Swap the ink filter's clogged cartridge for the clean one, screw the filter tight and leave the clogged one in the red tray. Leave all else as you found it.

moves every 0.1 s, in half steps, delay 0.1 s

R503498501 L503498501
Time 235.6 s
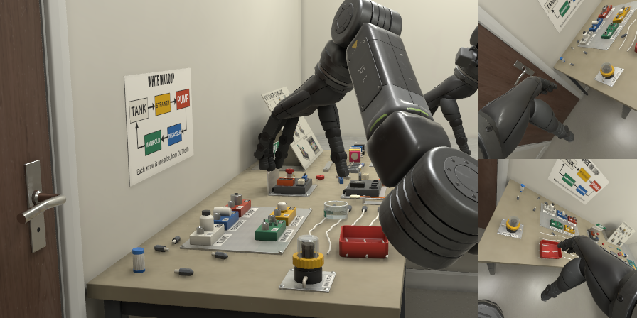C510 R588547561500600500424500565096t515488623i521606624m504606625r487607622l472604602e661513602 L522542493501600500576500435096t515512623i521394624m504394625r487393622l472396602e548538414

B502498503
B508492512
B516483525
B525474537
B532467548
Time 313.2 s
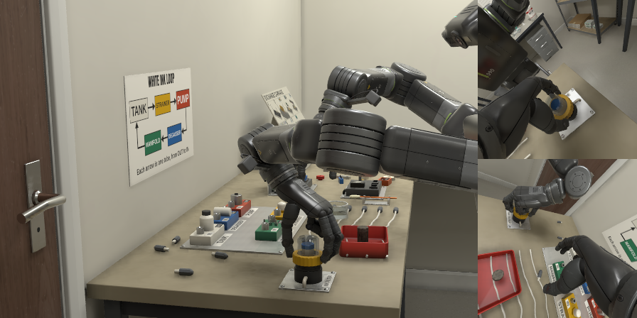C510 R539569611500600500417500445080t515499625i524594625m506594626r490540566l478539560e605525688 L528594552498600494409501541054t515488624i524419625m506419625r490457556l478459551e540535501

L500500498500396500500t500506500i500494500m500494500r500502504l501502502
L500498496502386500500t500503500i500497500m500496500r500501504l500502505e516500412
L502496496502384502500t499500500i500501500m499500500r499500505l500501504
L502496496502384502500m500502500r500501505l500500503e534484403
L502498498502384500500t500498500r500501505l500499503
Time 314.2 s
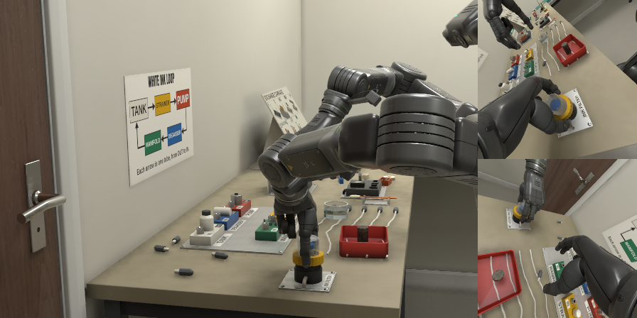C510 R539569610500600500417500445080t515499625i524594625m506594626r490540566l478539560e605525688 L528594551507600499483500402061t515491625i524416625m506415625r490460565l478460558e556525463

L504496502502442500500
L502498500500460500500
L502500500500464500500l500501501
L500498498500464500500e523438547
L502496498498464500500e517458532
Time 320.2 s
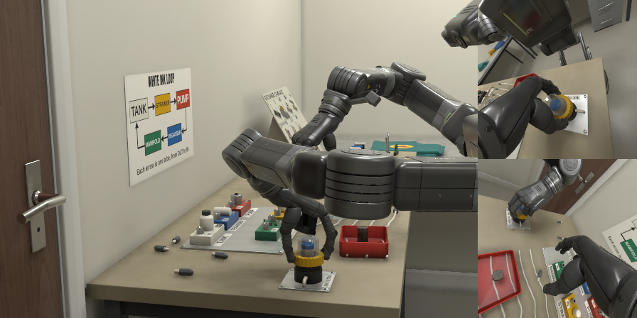C510 R539570611500600500417500445080t515499625i524594625m506594626r490540566l478539560e605525688 L528594552502600494401501484050t515486624i523421625m506422625r490458556l478458551e540546488

L504498496498598502500e504428570
L502498496498554502500
hold
hold
hold
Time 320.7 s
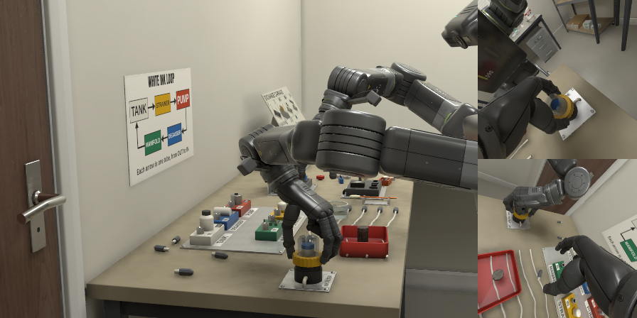C510 R539569611500600500417500445080t515499625i524594625m506594626r490540566l478539560e605525688 L529594552498600494412501547050t517487624i524421625m506422625r490458556l478458551e540535501

hold
hold
hold
L500498494
hold
hold
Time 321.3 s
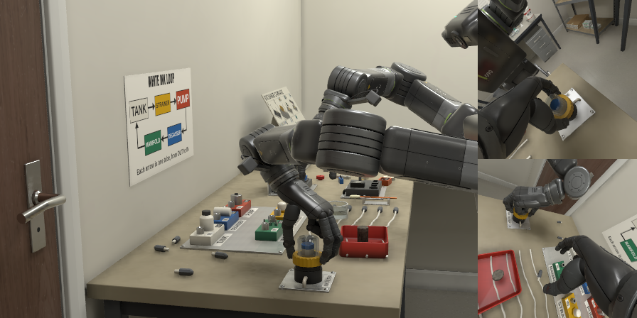C510 R539569611500600500417500445080t515499625i524594625m506594626r490540566l478539560e605525688 L528594552497600494412500547050t515486624i523421625m506422625r490458556l478458551e540535501

L502498496500508500500t502468493i499515498m500514496
L502498496500512500500t500488499i500506500m500505499
L502500496500504500500t500501500i500499500m500499500e502494502
L502500496500488500500t500501500
L500498496500464500500t501501500i500498500m500498500
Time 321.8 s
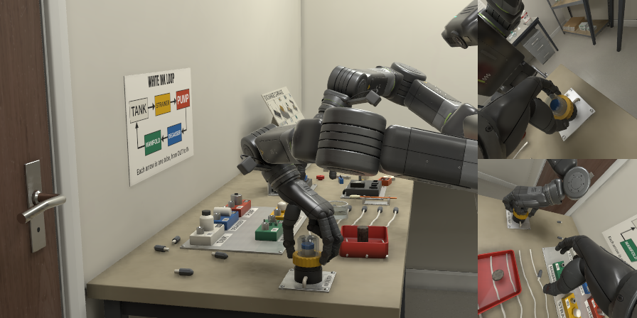C510 R539569611500600500417500445080t515499625i524594625m506594626r490540566l478539560e605525688 L529594551497600494413500550053t515489624i524420626m506421625r490458556l478458551e540534502

L500500498500440500500t501501500i500497500m500498500
L500500498500412500500t501504500i500495500m500495500r500500501l500500501e505504450
L502498498500394500500m500494500r500500503l500501504
L500496496502384502500t500501500i500499500m500497500r500501503l500501503e518494412
L500498498502382502500r500502507l501502505
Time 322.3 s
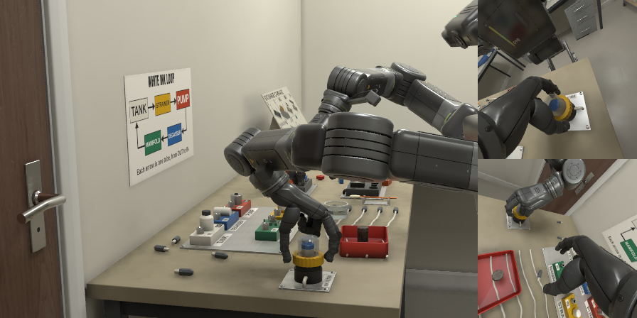C510 R539569611500600500417500445080t515499625i524594625m506594626r490540566l478539560e605525688 L528595551502600493401500484063t515493624i524415625m506415625r490458558l478459553e541535492

L500496498502382500500t500498500m500501500l500500503e534486403
L502498498502384500500r500500504l500500503
L502496496502384500500r500500502l500500502e550468411
L502498496502384502500r500500502
L502496498502388502500e557440445
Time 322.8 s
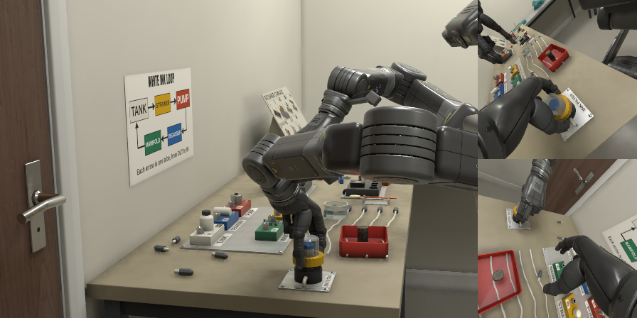C510 R539569610500600500417500445080t515499625i524594625m506594626r490540566l478539560e605525688 L528595551507600497463500407061t515491624i524416625m506415626r490460565l478460558e550531469

L504496500502396502500l501500501
L504496500502418500500e544414505
L502498500502442500500l501501501
L500498500500458500500
L502498500500464500500
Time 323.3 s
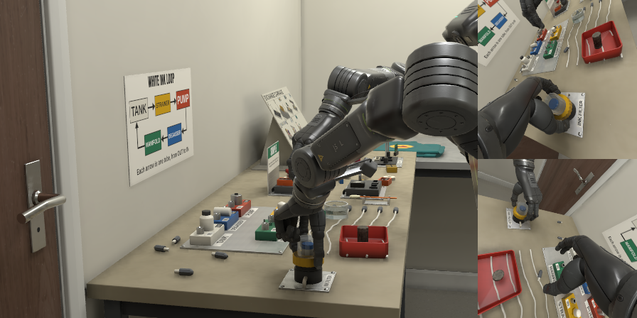C510 R539569610500600500417500445080t515499625i524594625m506594626r490540566l478539560e605525688 L528595551506600503535500406061t515491624i524416625m506415626r490460566l479461559e562513464

L502498498500464500500e521440544
L504498498500464500500e515462530
L504498498500464500500e508482516
L502498498500462500500e504490510
L500496500500460500500e498502500
